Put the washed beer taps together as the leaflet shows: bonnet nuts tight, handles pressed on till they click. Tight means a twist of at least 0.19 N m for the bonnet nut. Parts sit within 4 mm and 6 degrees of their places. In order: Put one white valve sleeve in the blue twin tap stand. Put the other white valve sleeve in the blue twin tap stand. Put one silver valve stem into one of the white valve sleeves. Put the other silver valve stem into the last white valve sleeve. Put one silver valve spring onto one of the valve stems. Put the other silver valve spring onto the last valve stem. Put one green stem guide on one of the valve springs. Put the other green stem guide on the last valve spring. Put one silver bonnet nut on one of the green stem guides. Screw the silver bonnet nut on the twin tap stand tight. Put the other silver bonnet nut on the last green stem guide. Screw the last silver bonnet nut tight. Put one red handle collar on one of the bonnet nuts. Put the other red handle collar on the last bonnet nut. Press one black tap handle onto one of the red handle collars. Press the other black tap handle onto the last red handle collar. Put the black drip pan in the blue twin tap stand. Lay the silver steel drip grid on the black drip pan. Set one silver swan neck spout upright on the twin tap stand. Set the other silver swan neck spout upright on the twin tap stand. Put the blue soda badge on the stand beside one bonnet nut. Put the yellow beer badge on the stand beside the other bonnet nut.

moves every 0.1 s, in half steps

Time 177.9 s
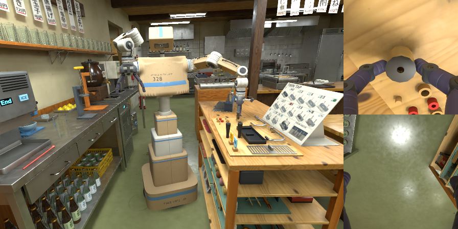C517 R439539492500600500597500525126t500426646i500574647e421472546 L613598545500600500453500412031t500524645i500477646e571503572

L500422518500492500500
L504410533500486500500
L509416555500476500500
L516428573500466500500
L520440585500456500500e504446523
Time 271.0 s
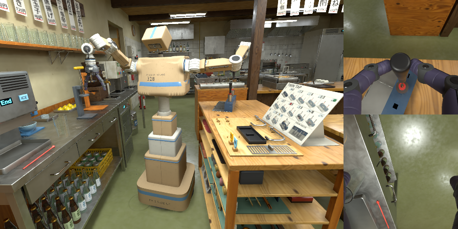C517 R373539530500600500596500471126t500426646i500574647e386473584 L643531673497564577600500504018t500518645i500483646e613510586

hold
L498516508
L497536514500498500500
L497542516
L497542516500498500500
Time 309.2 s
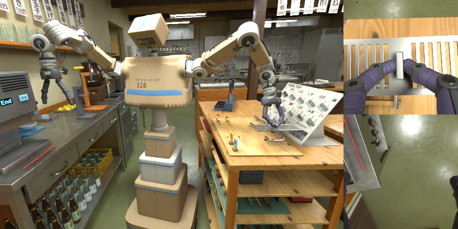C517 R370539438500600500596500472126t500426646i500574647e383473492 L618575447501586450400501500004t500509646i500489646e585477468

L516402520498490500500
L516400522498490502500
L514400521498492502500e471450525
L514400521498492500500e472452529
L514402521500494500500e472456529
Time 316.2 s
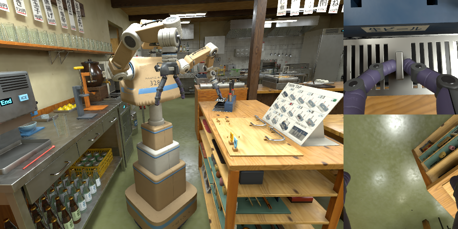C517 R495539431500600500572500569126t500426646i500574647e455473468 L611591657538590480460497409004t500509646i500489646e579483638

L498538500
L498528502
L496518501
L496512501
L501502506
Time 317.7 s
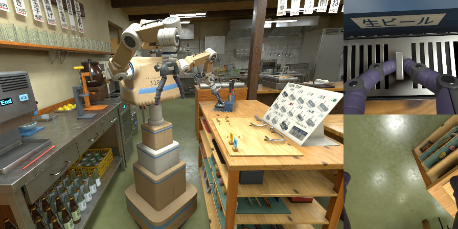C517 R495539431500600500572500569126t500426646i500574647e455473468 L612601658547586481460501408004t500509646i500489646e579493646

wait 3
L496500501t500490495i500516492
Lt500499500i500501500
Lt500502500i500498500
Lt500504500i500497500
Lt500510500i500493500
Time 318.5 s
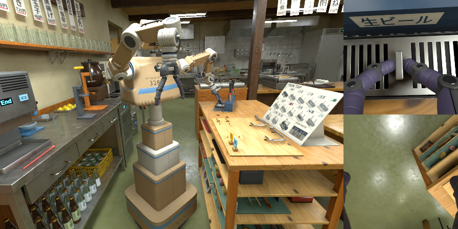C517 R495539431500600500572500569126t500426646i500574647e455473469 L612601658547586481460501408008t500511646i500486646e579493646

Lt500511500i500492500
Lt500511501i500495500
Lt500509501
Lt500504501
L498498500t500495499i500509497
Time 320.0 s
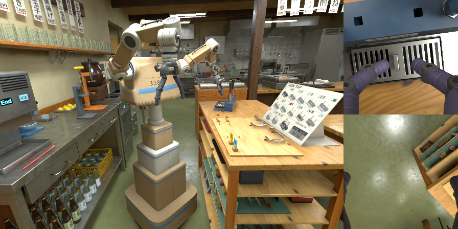C517 R495539431500600500572500569126t500426646i500574647e455473469 L612577654528595485449501414027t500522646i500478646e578475625

L504390478531528547500
L504392478532528545500e484474427
L505388476534528544500e483478444
L502398480530524534500
L500414482522518523500
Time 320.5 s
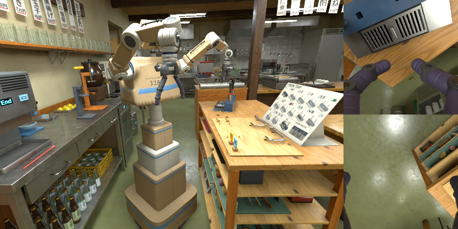C517 R496539431500600500572500569126t500426646i500574647e455473469 L613548648489599512429501430026t500522646i500479647e574467606

L498436487514510513500
L499454494507504507500
L499472496
L496488499500500502500
L496496499
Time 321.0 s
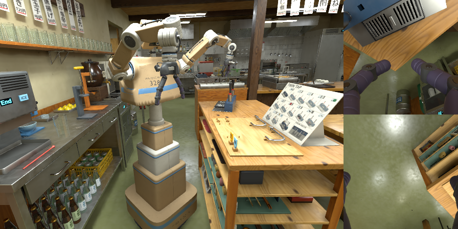C517 R495539431500600500572500569126t500426646i500574647e455473469 L613538647483597519426500433026t500522646i500479647e571464606

hold
hold
B501500498
B505499489
B511499476
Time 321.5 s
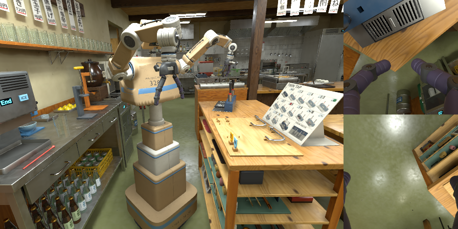C517 R494539430500600500573500568126t500426646i500574647e454473468 L615538644483597519425500434026t500522646i500479647e573464604

B516498464
B521497452
B526496444
B529496435
B531495430
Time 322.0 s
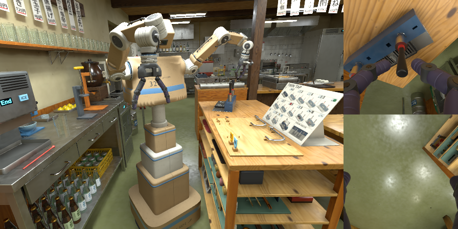C517 R474539415500600500585500553126t500426646i500574647e442473461 L633538603487597522414500449026t500522646i500479647e584464572

B534495425
B533495426
B533494425
B532494428
B530496435
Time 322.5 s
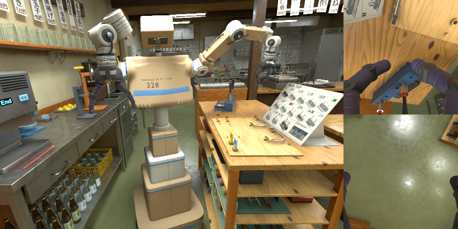C517 R440539402500600500596500527126t500426646i500574647e422473455 L645538538494597525403500475026t500522646i500479647e589464522

B527496442
B521497452
B516498463
B512498474
B506499487
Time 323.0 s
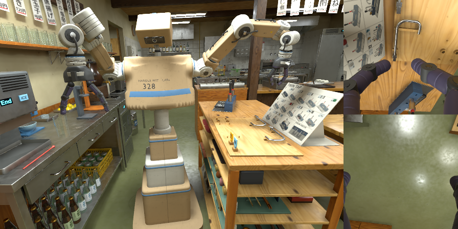C517 R419539399500600500599500511126t500426646i500574647e409473455 L644538499498597526400500492026t500522646i500479647e586464493

B504502490
B509506479
B516509464
B518510459
B515509465
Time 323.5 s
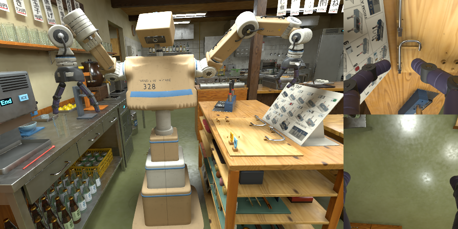C517 R410539400500600500600500501126t500426646i500574647e407473455 L644538476500597526400500502026t500522646i500479647e586464476

B509506479
hold
hold
hold
hold
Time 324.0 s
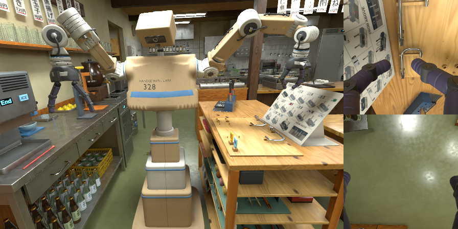C517 R407538401500600500600500497126t500426646i500574647e405473456 L643537469501597525400500505026t500522646i500479647e585464470

hold
hold
hold
hold
hold
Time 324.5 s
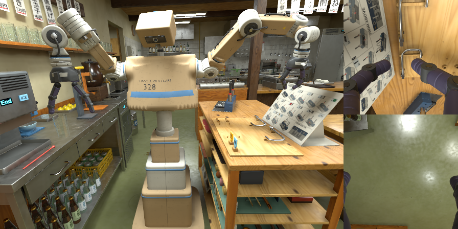C517 R407539400500600500600500497126t500426646i500574647e405473456 L643538469501597525400500505026t500522646i500479647e585464470

L497518504
L497542504
L497564504
L497582504
L497588505
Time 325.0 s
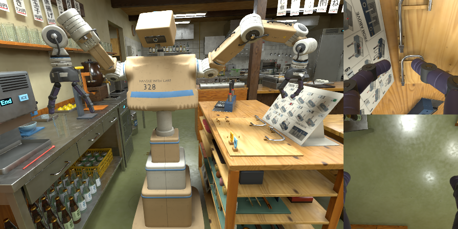C517 R407539400500600500600500497126t500426646i500574647e406473456 L643552469501597526400500505026t500522646i500479647e586472463

L497590505
L497590505
L497590505e513554476
L495590505e514552482
L497586504
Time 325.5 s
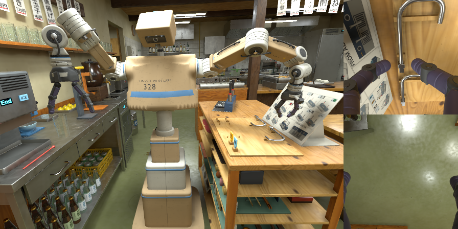C517 R407539400500600500600500497126t500426646i500574647e405473456 L643578470501597526400500505026t500522646i500479647e590487456

L497570504
L497552504
L495536503
L497522504
L498510502
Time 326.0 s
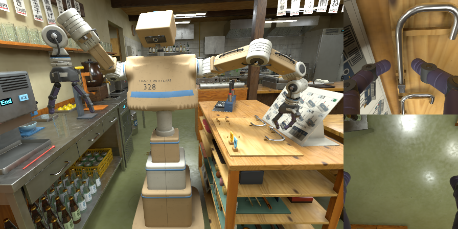C517 R407539400500600500600500497126t500426646i500574647e405473456 L643592470501597526400500505026t500522646i500479647e592496454

hold
hold
hold
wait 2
L498496500
hold
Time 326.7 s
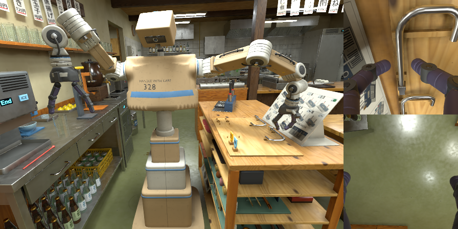C517 R407539400500600500600500497126t500426646i500574647e405473456 L643593470501597525400500505026t500522646i500479647e592497454

hold
hold
L498506502513500498500
L500516500527500499500
L500518500531500498500
L500514500529500498500
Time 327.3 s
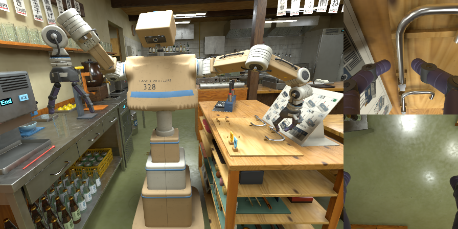C517 R407539400500600500600500497126t500426646i500574647e405473456 L643596470502591540400500505026t500522646i500479647e592503452

L498514500531500498500
L498516502531500498500
L498520502523500496500
L498524502515500499500
L498522502508500500500
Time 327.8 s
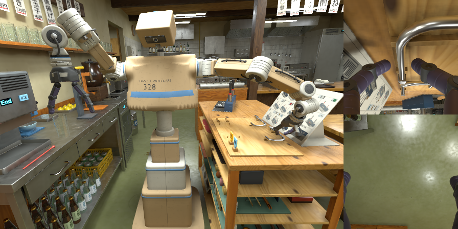C517 R407539400500600500600500497126t500426646i500574647e405473456 L643602470503579561400500505026t500522646i500479647e595515453

L499514504
L497506504
hold
hold
Lt500496500i500505500
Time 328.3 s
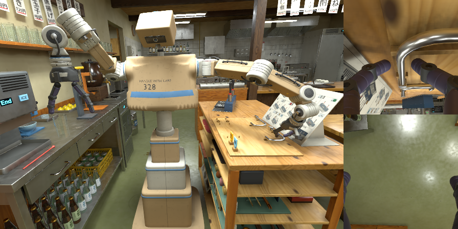C517 R407539400500600500600500497126t500426646i500574647e405473456 L643604470503578562400500505026t500522646i500479647e595517454

hold
Lt500496500i500505500
Lt500496500i500505500
Lt500496500i500505500
Lt500496500i500505500
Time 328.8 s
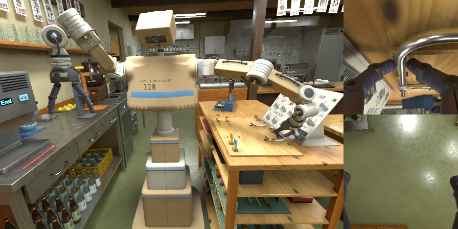C517 R407539400500600500600500497126t500426646i500574647e405473456 L643604470503578562400500505011t500515646i500487647e595517454

Lt500501500i500506500
Li500503500
Lt500494498i500509496
Lt500487495i500517491
Lt500482492i500523487
Lt500484493i500522488
Lt500484493
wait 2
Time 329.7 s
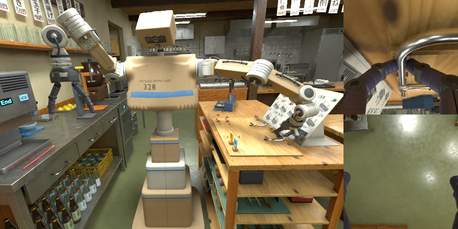C517 R407539400500600500600500497126t500426646i500574647e405473456 L643604470503578562400500505006t500514645i500491646e595517454

L498470502
L496442501
L491420494496502501500
L484404487490504500500
L480400480484506501500e458416486
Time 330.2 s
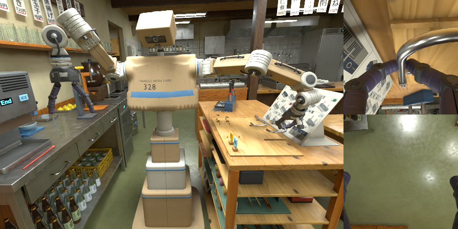C517 R407539400500600500600500497126t500426646i500574647e405473456 L642589468504581558400500507006t500514645i500491646e590505450

L476402475477510504500e458412496
L475408473473512505500e462414507
L477412473471512504500
L477414473468512506500
L476422475470512508500
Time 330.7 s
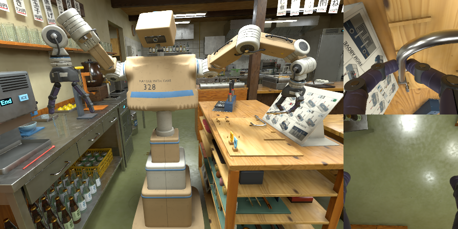C517 R407539400500600500600500497126t500426646i500574647e406473456 L636564459507594533402501518006t500514645i500491646e578481452

L478426477470514508500
L478426477468514508500
L478426475467514510500
L480428478469512512500
L480428478469512512500e514448562
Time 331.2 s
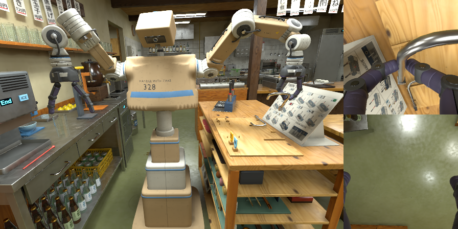C517 R407539400500600500600500497126t500426646i500574647e406473456 L631545450501600503405500530006t500514645i500491646e576464464

L478424475469514512500e517450567
L479422473469514512500e523460568
L477418471469512512500e529468571
L475416471473512513500e534476574
L474414468475512513500
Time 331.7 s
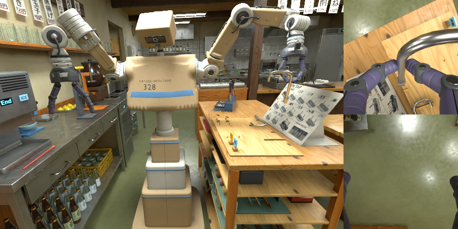C517 R407539400500600500600500497126t500426646i500574647e406473456 L625524441489596475409500542006t500514645i500491646e581453483

L477420471479510512500
L480432476484506509500e534498554
L485452483491502504500e522500535
L488466489
L493482496i500521490
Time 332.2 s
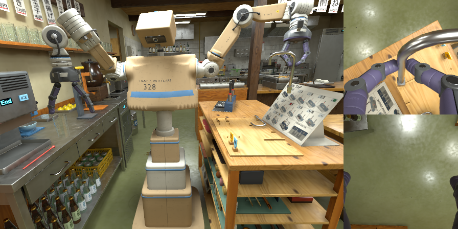C517 R407539400500600500600500497126t500426646i500574647e406473456 L621508434481592465412500547006t500514645i500491646e588452496

hold
L497498504498502502500
L497498504
hold
hold
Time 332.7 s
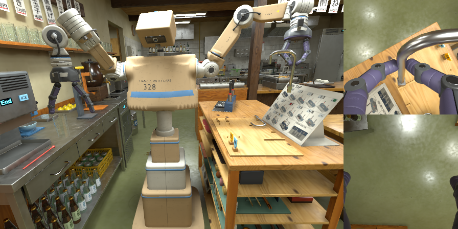C517 R407539400500600500600500497126t500426646i500574647e406473456 L621507434481591464412500547006t500514645i500491646e589452496

hold
hold
L495498503
hold
hold
hold
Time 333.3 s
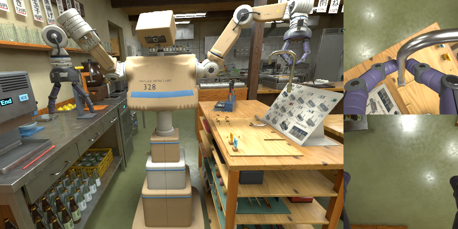C517 R407539400500600500600500497126t500426646i500574647e406473456 L620508434481591464412500547006t500514645i500491646e589452496

B499500500
B494500501
L497496505 B488501502
B482502504
B475502505
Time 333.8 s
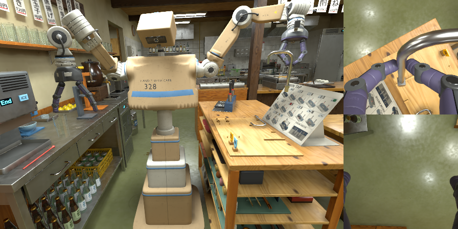C517 R409539406500600500600500498126t500426646i500574647e406473461 L622508441481591464412500547006t500514645i500491646e589452502

B469502506
B463502507
B458503509
B454503510
B448503510
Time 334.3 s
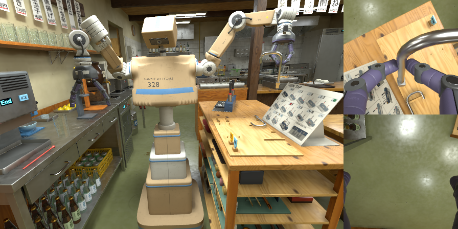C517 R415539426500600500600500501126t500426646i500574647e410473479 L626508468482591463410500544006t500514645i500491646e592452526

B443504511
B439504512
B437504513
B433504513
B430504514
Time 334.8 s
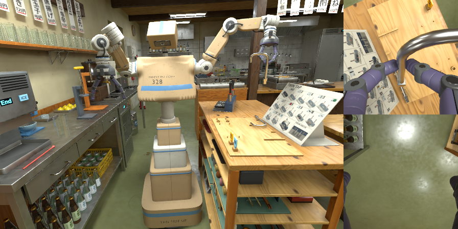C517 R422539457500600500600500506126t500426646i500574647e415473509 L631508509484591463408500540006t500514645i500491646e594452565

B429505514
B428505514
B428504514
Lt500483492i500520490 B428504515
B428505515
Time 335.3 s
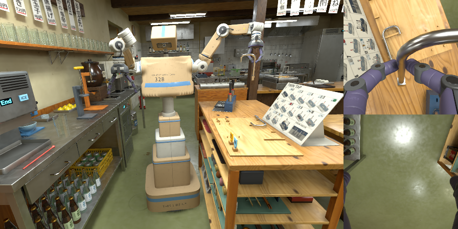C517 R429539494500600500599500511126t500426646i500574647e419473545 L635508558486591462406500534006t500513645i500491646e594452610

B430504514
B430504514
B434504513
B438504512
B439504512
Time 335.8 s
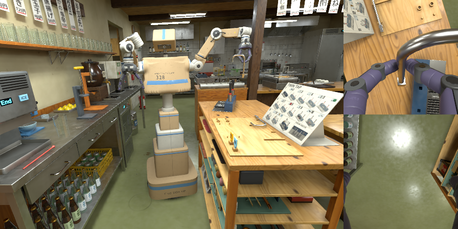C517 R433539528500600500599500516126t500426646i500574647e421473579 L636508602488591461404500530006t500513645i500491646e593452653

B444504511
B447504510
B453503510
B458502509
B461502507
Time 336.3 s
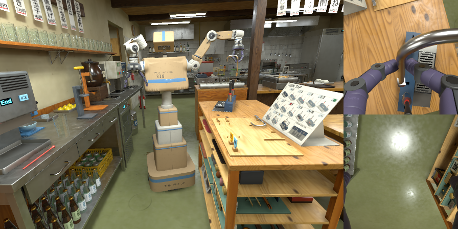C517 R435539553500600500598500520126t500426646i500574647e421473604 L635508634489591461403500526006t500513645i500491646e590452685

B468502506
B475502505
B480502504
B487501503
B493500502
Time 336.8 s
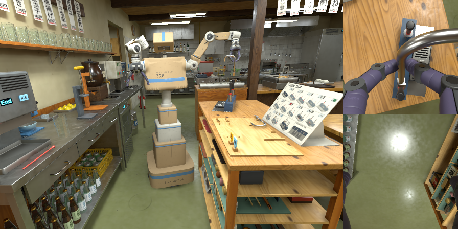C517 R436539564500600500598500522126t500426646i500574647e421473617 L634508649490591460403500524006t500513645i500491646e589452700

hold
hold
hold
hold
hold
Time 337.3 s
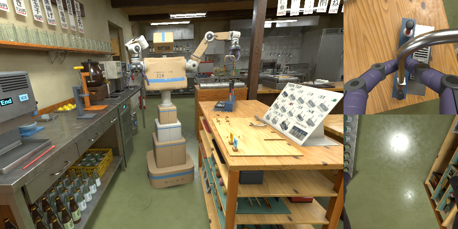C517 R436539564500600500598500522126t500426646i500574647e421473617 L634508649490591460403500524006t500513645i500491646e588452701

hold
hold
hold
L493516496498502502500
L488536489494502501500
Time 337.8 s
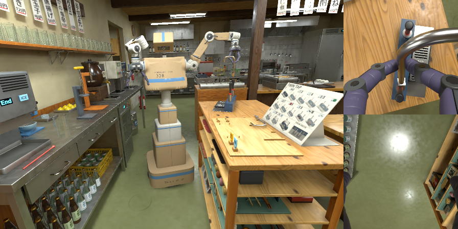C517 R436539564500600500598500522126t500426646i500574647e421473617 L634511648489591459403500525006t500513645i500491646e588452700

L485556483487504504500
L482568478478508506500
L484570480474510507500
L484568480472510509500
L484566480472510509500
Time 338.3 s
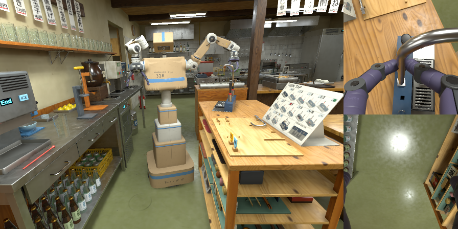C517 R436539564500600500598500522126t500426646i500574647e421473617 L630530641480579442405500533006t500513645i500491646e591456692

L484564480474510509500e551540502
L482570480473510511500e558552505
L482570478476510509500e557560501
L484562480482508507500
L486546487489504504500
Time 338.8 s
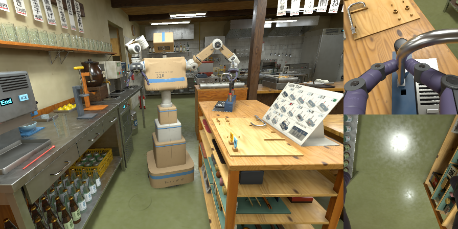C517 R436539564500600500598500522126t500426646i500574647e421473617 L626548634469563429409500541006t500513645i500491646e604469692

L489534492
L495520497
L496508501
hold
hold
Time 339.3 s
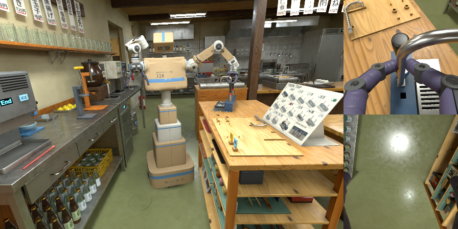C517 R436539564500600500598500522126t500426646i500574647e421473617 L625553633468562429409500541006t500513645i500491646e607473690

hold
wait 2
L497494504
hold
L498494502
hold
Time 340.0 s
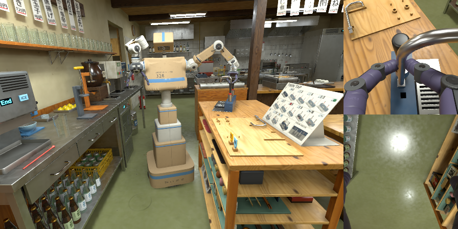C517 R436539564500600500598500522126t500426646i500574647e421473617 L625552633468562429409500541006t500513645i500491646e607473691

hold
L501502515500502502500
L507510526501504504500
L507510526501504504500
L506508522
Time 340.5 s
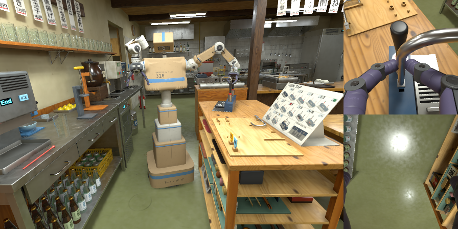C517 R436539564500600500598500522126t500426646i500574647e421473617 L627555638465562430410498543006t500513645i500491646e609476693

L502502513500502500500
hold
hold
hold
L497498504
